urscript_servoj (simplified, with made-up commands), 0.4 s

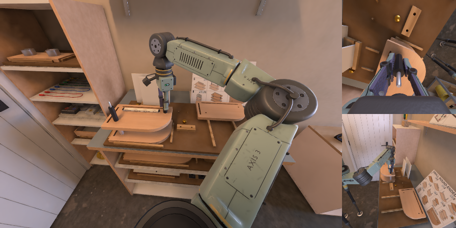R joints 46 116 -73 98 119 -101 125, 679 74 175, 0 0 -100, -92 -40 0, 20. Torso joints 598. Base. Head 5 40. Camera 241 7 488, 76 7 -64, 9 -100 0
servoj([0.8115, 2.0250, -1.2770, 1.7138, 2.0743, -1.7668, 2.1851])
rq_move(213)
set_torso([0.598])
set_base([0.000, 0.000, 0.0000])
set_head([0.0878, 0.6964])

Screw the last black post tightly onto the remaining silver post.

servoj([0.8263, 2.0739, -1.3146, 1.7159, 2.1134, -1.7193, 2.8100])
rq_move(255)
